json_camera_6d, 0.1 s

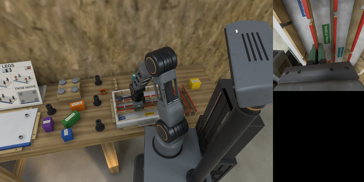R 3 111 1125, 0 69 73, -19 -71 67, 4. Base. Camera 957, -1 -69 -73
{"arm": {"position": [0.003, 0.111, 1.125], "rotation": [-0.981, 0.138, -0.137, -0.195, -0.714, 0.673], "gripper": 0.004}, "base": [0.000, 0.000, 0.000]}

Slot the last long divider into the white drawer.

{"arm": {"position": [0.003, 0.121, 1.137], "rotation": [-0.981, 0.142, -0.132, -0.194, -0.712, 0.675], "gripper": 0.000}, "base": [0.000, 0.000, 0.000]}
